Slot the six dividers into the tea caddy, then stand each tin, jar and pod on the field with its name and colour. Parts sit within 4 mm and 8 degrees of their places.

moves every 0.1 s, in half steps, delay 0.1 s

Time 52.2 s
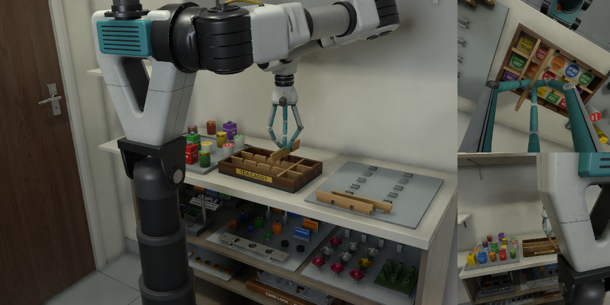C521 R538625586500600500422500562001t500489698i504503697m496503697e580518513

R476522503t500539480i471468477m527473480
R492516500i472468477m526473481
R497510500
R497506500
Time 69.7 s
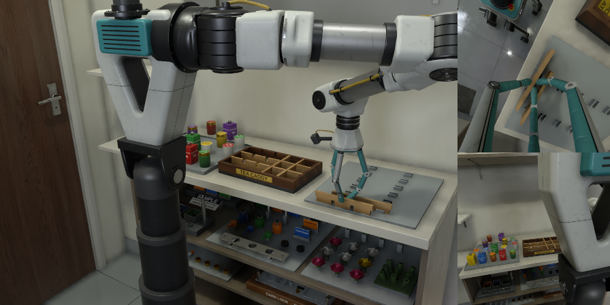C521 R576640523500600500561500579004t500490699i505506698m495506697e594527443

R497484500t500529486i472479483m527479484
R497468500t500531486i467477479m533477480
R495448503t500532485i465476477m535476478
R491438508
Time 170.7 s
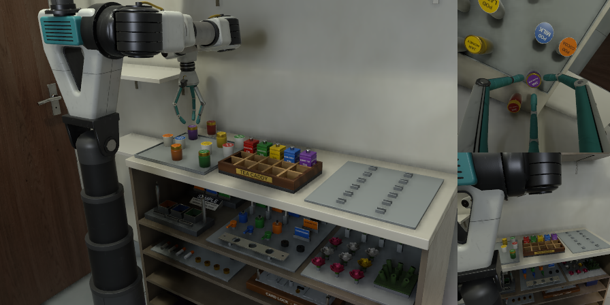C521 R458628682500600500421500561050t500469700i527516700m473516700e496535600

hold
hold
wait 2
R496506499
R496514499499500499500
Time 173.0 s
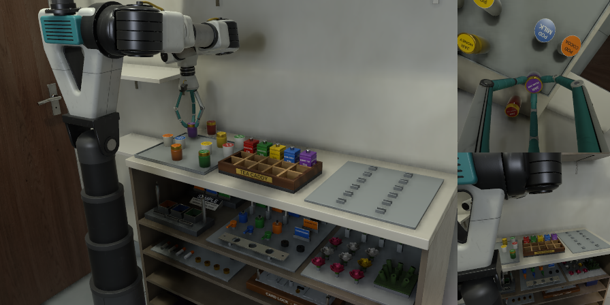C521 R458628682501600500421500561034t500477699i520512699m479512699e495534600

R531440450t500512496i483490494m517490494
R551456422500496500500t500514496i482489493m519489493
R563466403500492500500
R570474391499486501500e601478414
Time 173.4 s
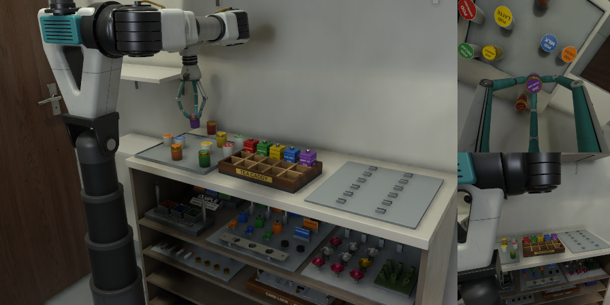C521 R464619673501600500420500560034t500477699i520512699m480512699e510528591

R572478390499482501500e594476410
R572480390497480500500e585476407
R570482388497480500500e578482401
R570480388497480500500e575486392
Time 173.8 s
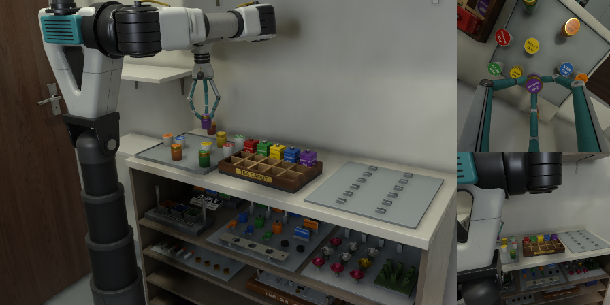C521 R478615653500600500414500552034t500477699i520512699m480512699e526524573

R570478391499478499500
R570482388499478499500i481490493
R570480391499478499500
R570482391499482501500e548486377
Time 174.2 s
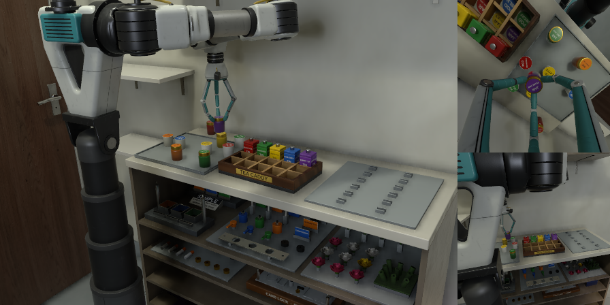C521 R491612633500600500408500540034t500477699i520512699m480512699e538522552

R568482394497486500500e537484378
R561486404499490499500e529492386
R551494419e519496404
R535500443
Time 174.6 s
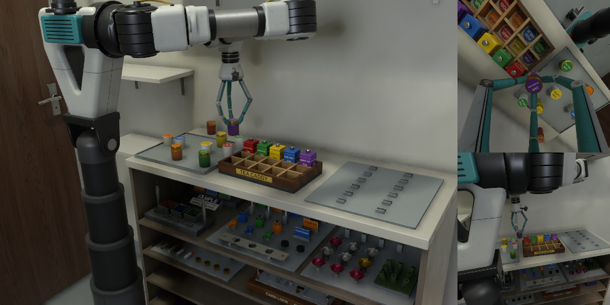C521 R503610615500600500405500532034t500477699i520512699m480512699e543520532

R522506463
R509508481
R502508491
hold
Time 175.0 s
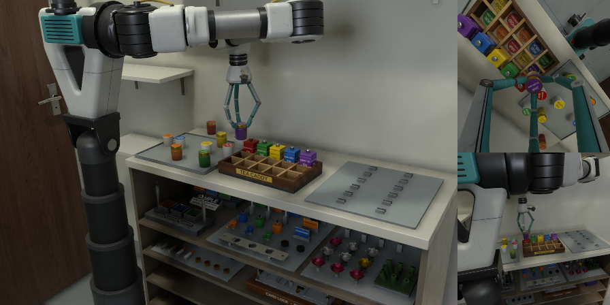C521 R507611608501600500405501531034t500477699i520512699m480512699e544521526

hold
hold
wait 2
R497512500
R497528500500500503500
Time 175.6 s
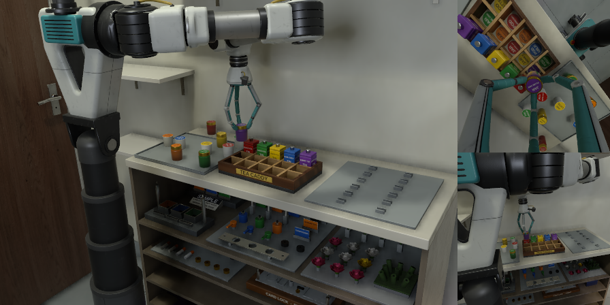C521 R508612608501600500405501531034t500477699i520512699m480512699e544521527

R497552500
R499568501
R497572500
R496566499
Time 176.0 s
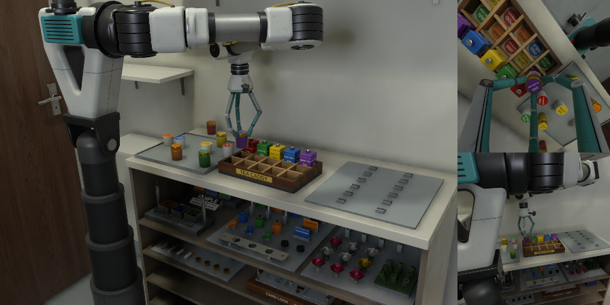C521 R507622608499600500405499531034t500477699i520512699m480512699e544527528

R496554499501500499500t500513497i481490494m520489493
R496542499
R497528500
R497518500
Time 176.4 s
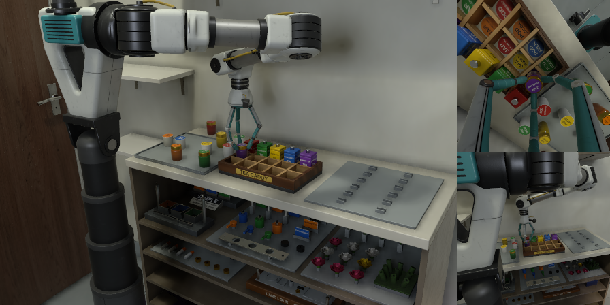C521 R507632608500600500405500531034t500477699i520512699m480512699e543531529

hold
hold
R497498497
hold
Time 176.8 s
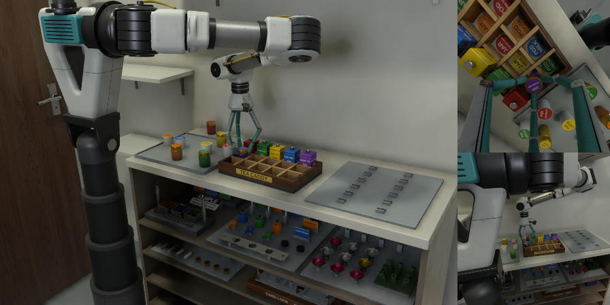C521 R507633608500600500405500531034t500477699i520512699m480512699e543532529

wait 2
Rt500510498i485493496m515491495
Rt500503500i495498499m505497499
Rt500499500i501500500m499500500
Rt500499500i501500500m499501500
Rt500498500i501501500m499501500
Rt500498500i502501500m498501500
Rt500497500i503502500m497501500
hold
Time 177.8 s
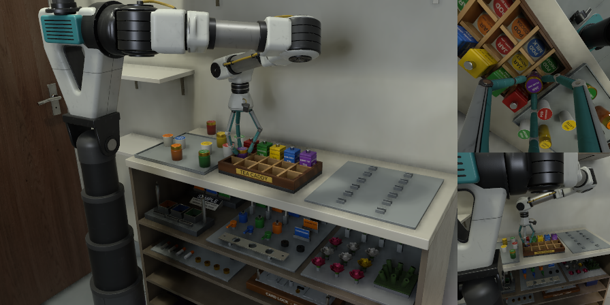C521 R507633608500600500405500531042t500473699i524514700m476514700e543532529

Rt500498500
hold
R497496500t500499500
R497484500e501486499
R497468500
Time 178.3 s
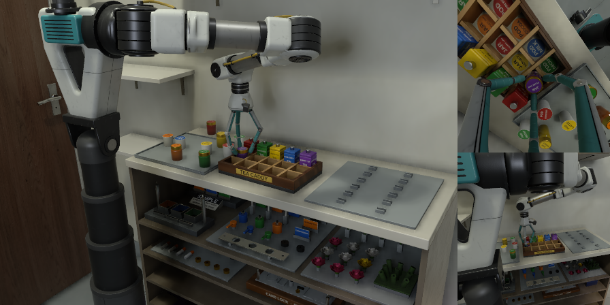C521 R507633608500600500405500531045t500471699i525515700m475515700e543531529

R497444500
R495432503t500498500i502501500m498501500
R487434523
R477450547t500498500
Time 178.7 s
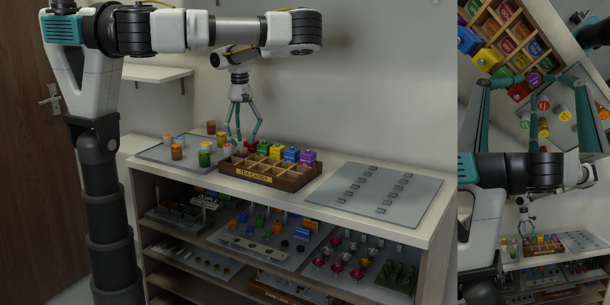C521 R507623609500600500405500531048t500469699i526516700m473515700e544526529

R463472580
R453490603
R446502618e466502620
R445508622
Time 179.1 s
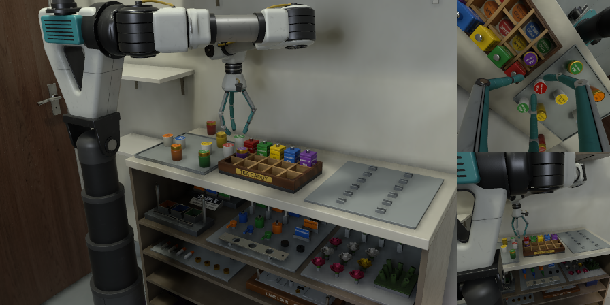C521 R500620626500600500405500531050t500469699i527516700m473516700e540526547

R445510622
R446512618
R452518605
R461522586
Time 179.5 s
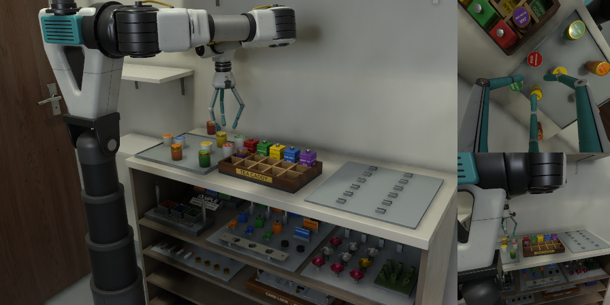C521 R491623647500600499405500531050t500469699i527516700m473516700e530528567

R473526557
R483524534
R491518513
R496512504e496502504
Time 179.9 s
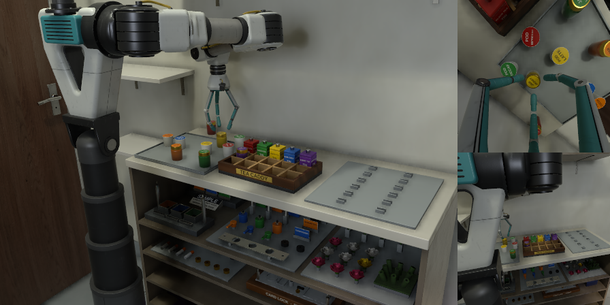C521 R488627655500600499405500531050t500469699i527516700m473516700e525532574

hold
hold
hold
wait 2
R500504500
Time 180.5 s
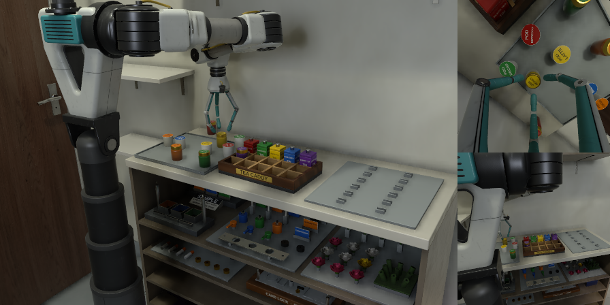C521 R488628656500600500405500531050t500469699i527516700m473516700e525531575

R501512501
R499520501
R497524500
R497522500
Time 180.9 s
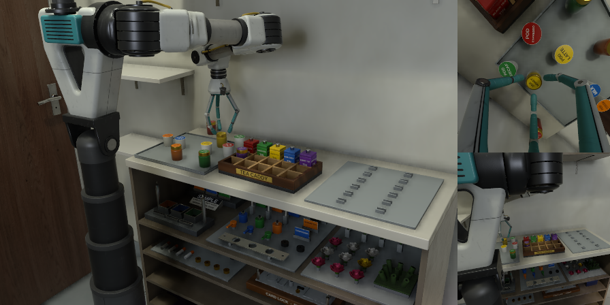C521 R488631656500600500405500531050t500469699i527516700m473516700e524533575

R497516500t500503500i497498500m503498500
R497510500t500508500i496497500m505497500
Rt500505500i495497500
Rt500505500i495497500m505497500
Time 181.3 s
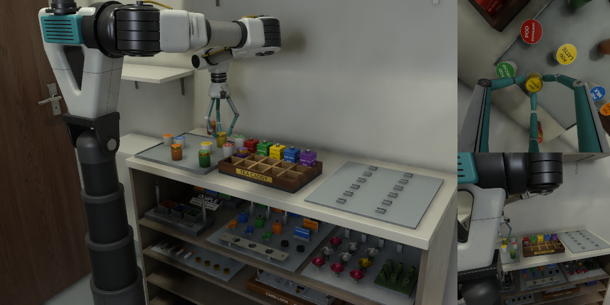C521 R488634656500600500405500531039t500475699i523513700m477513700e524535575

Rt500504500i495497500m504498500
Rt500505499i494496498m507496498
Rt500510497i488493496m513493496
Rt500513496i483490494m518490494
Rt500513496i483490494m517490494
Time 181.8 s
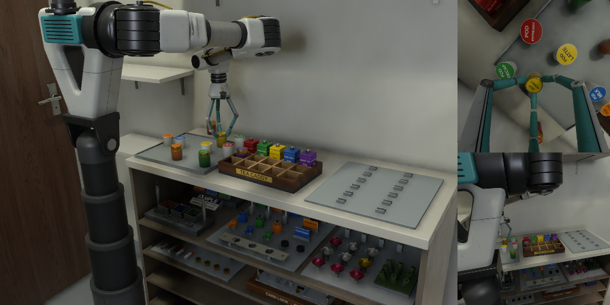C521 R488634656500600500405500531034t500477699i521512699m479512700e524535575

R497484497i482490494m517489494
R498470496m518489493
R505450486t500513496
R514436469i482490493m519489493
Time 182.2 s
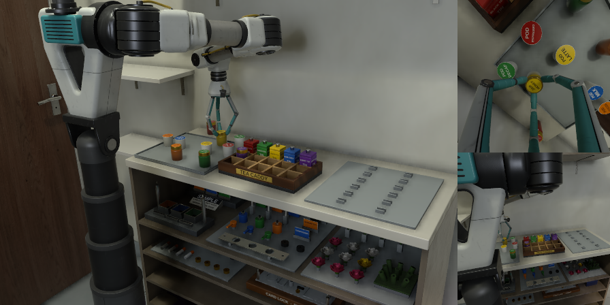C521 R489630655500600500405500531034t500478699i521512699m480512699e525533574

R529432443i481489493
R541436418500498500500e554458419
R550442402499496499500
R554444395499494499500
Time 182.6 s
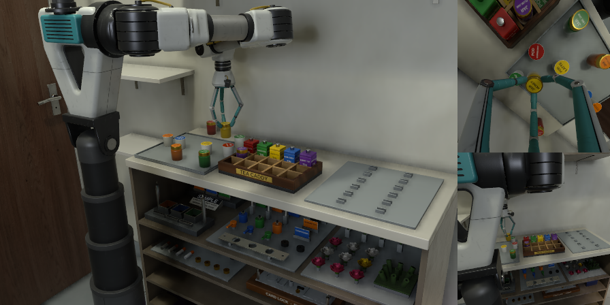C521 R496619643500600501405500530034t500478699i521512699m480512699e534526561

R553448392499492499500
R555448394499492501500
R555448394499492501500
R555450394497492500500i481491493
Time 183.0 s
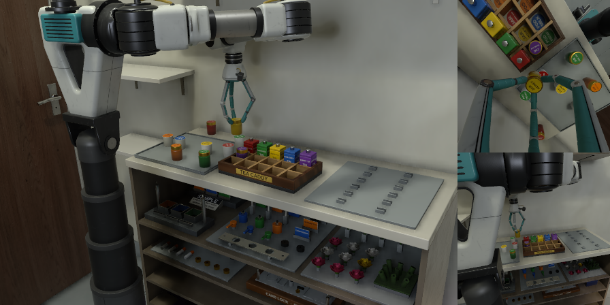C521 R506610623500600501403500526034t500478699i521512699m480512699e542521540

R552450394499494499500
R551456398499496499500
R543472413e507486393
R534492429
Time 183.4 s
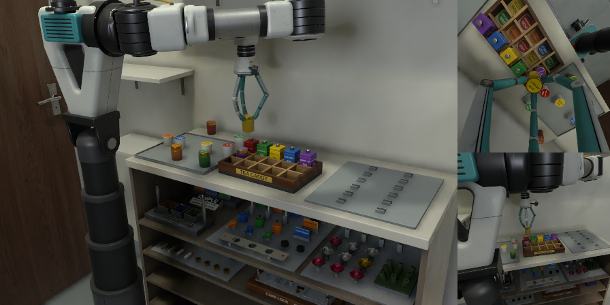C521 R516603605500600501403500523034t500478699i520512699m480512699e544519519

R519518455
R509538478
R501544493
R499536499
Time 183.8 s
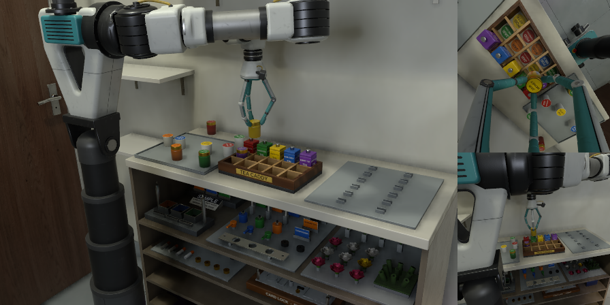C521 R519608599500600500403500523034t500478699i520512699m480512699e544520513

R497522500
R496512499
hold
hold
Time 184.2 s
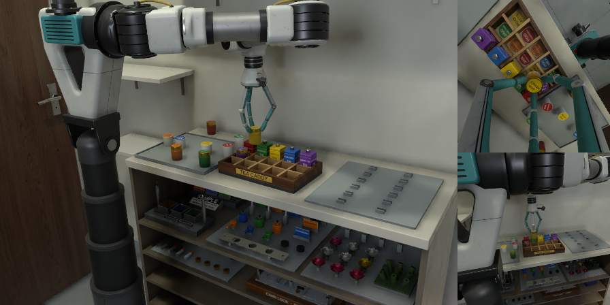C521 R519612599500600500403500523034t500478699i520512699m480512699e544522513

hold
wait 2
R497512500
R497528500
R497552500
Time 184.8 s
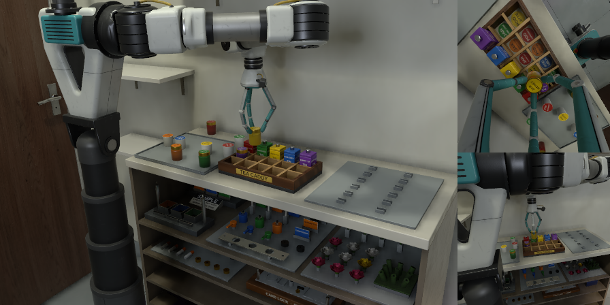C521 R519614599500600500403500523034t500478699i520512699m480512699e544523514

R497568500
R497570500e499524510
R496564499
R496552499
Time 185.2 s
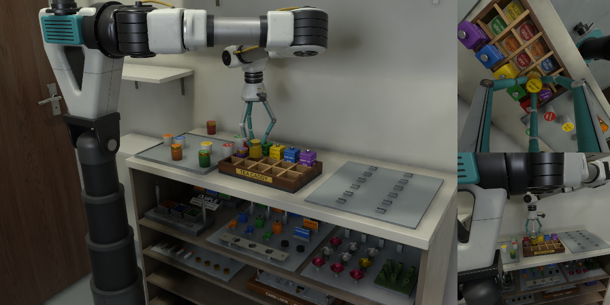C521 R519626600500600500403500523034t500478699i520512699m479512699e544527516

R497542497
R497528500
R497518500
hold
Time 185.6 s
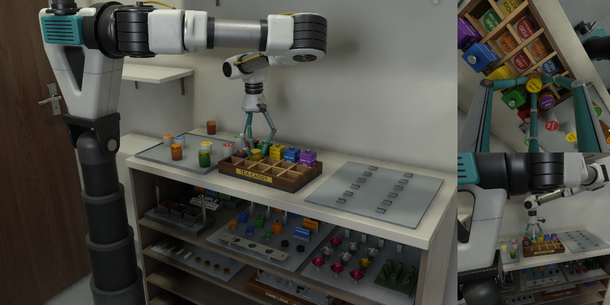C521 R519633600500600500403500523034t500478699i520512699m479512699e544530517

hold
hold
Rt500507498i491495497m510494497
Rt500499500i500500501m501500500
Ri501500500m499500500
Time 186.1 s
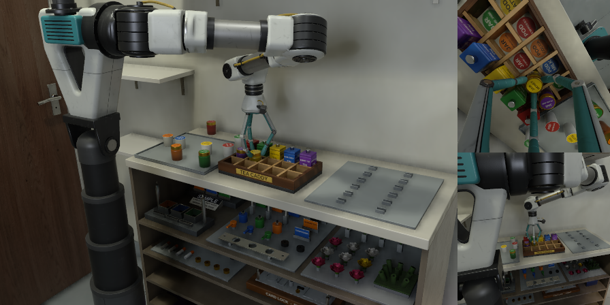C521 R519633600500600500403500523035t500477699i521512699m479512699e544530517

Rt500499500i501501500m499501500
Rt500499500i501501500m498501500
Rt500498500i502502500m498501500
Rt500497500m498501500
Rm498501500
Rt500498500i501500500
hold
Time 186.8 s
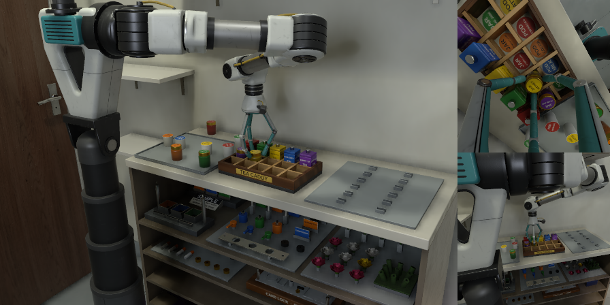C521 R519633600500600500403500523044t500472699i525515699m475514700e544530517

R497492497i501500500
R497480497t500499501
R497462500
R497444500
R505436507t500498500i502501500m498501500
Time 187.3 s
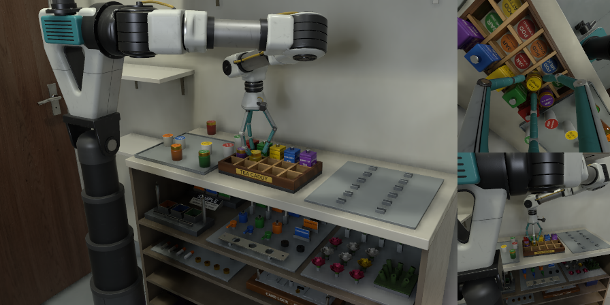C521 R519628600500600500403500523046t500471700i525515699m475515700e544528516

R517438517
R537450536500498500500
R560464556500496500500e500480530
R576476571500494500500e499482550
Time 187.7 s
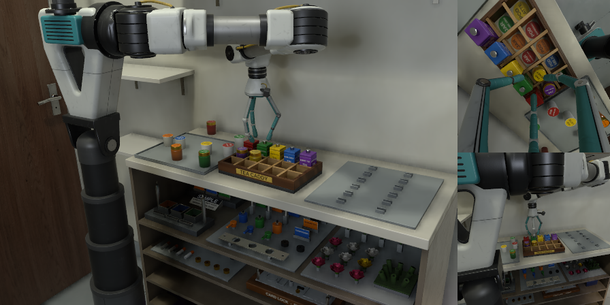C521 R525619605500600500402500522049t500469700i527516699m473516700e544524518

R584484577500492500500
R585488579500492500500
R585488576500492500500
R578490569501492499500
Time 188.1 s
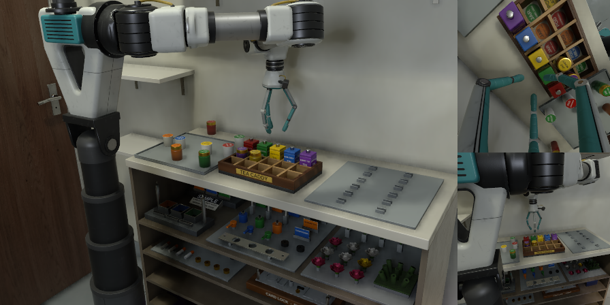C521 R541617619499600500401499517050t500469700i527516699m473516700e543523530

R563492559501494499500
R546492544501496499500
R533494529e493498532
R521494519
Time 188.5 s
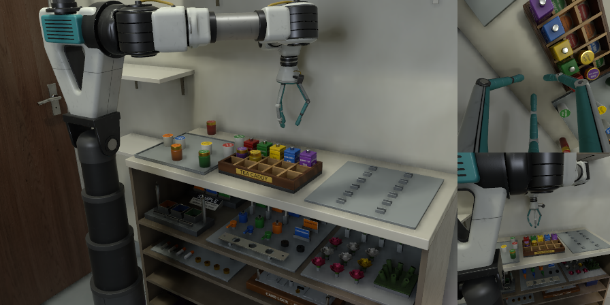C521 R551616628499600500401499514050t500469700i527516699m473516700e542523538

R511496512
R503496505
R500496503
hold
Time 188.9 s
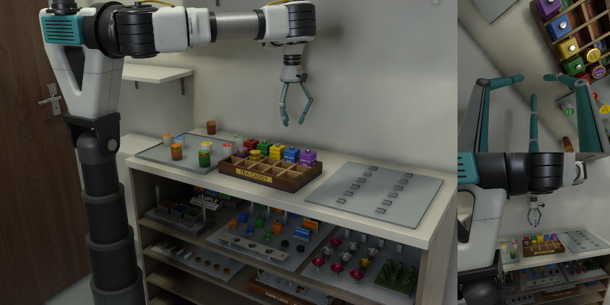C521 R553616630499600500401499514050t500469700i527516699m473516700e542523540

hold
hold
B500502500
B499509500
B499519500
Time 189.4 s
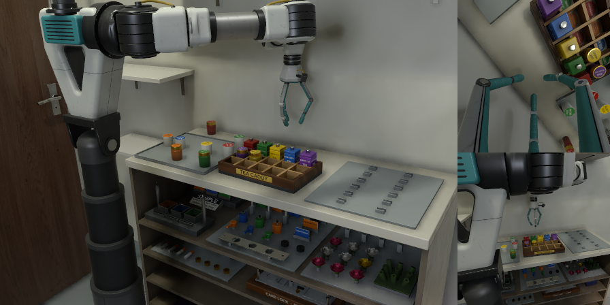C521 R552616630499600500401499514050t500469700i527516699m473516700e540523541

B499529500
B498538500
B497546500
B497552500
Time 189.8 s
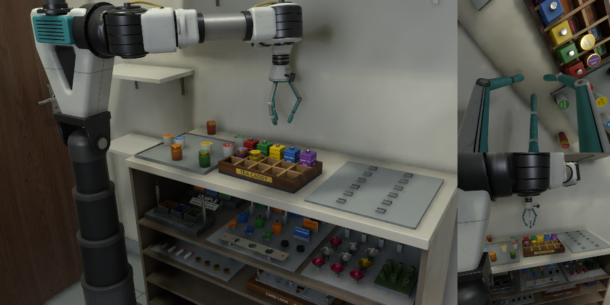C521 R538616638499600500401499514050t500469700i527516699m473516700e526523549

B497557499
B497562499
B497565500
B496567500
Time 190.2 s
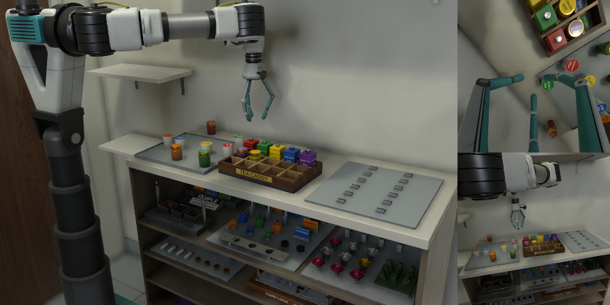C521 R514616652500600500401500514050t500469700i527516699m473516700e503523563

B496567500
B496566500
B497564500
B497560500
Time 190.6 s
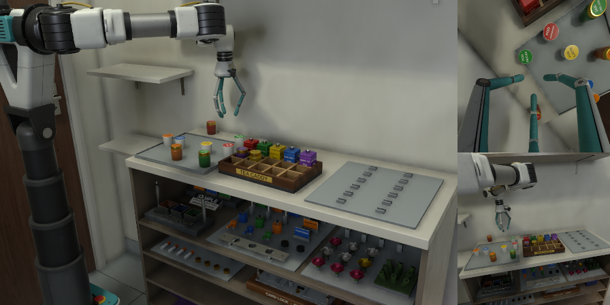C521 R489616666500600500401500514050t500469700i527516699m473516700e478523577

B497555500
B497549500
B498541500
B498533500
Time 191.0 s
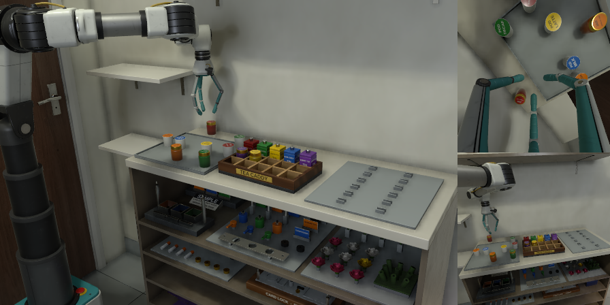C521 R470616677500600500401500514050t500469700i527516699m473516700e459523587

B499524500
B499515500
hold
hold
